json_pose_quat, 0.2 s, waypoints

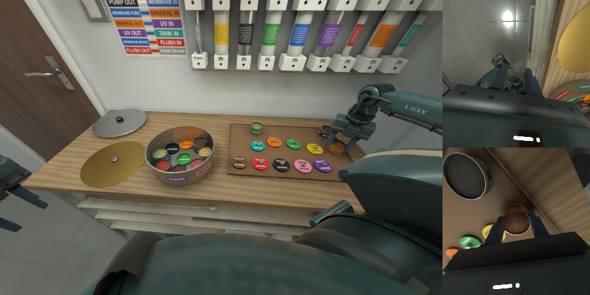R 279 -628 851, 0 0 -100, -87 -49 0, 50. L 383 265 949, -1 0 -100, 71 -70 0, 36. Base. Head -26 44. Camera 103 -36 1252, 64 -31 -70, -44 -90 0
{"right": {"position": [0.279, -0.628, 0.851], "rotation": [0.000, -0.862, 0.507, 0.001], "gripper": 0.050}, "left": {"position": [0.383, 0.265, 0.949], "rotation": [0.001, 0.923, 0.385, -0.003], "gripper": 0.036}, "base": [0.000, 0.000, 0.000], "head": [-0.455, 0.772]}

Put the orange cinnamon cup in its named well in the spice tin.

{"right": {"position": [0.279, -0.628, 0.865], "rotation": [-0.002, -0.862, 0.507, 0.000], "gripper": 0.041}, "left": {"position": [0.382, 0.265, 0.950], "rotation": [0.003, 0.926, 0.379, -0.003]}, "base": [-0.001, 0.000, 0.000], "head": [-0.451, 0.770]}
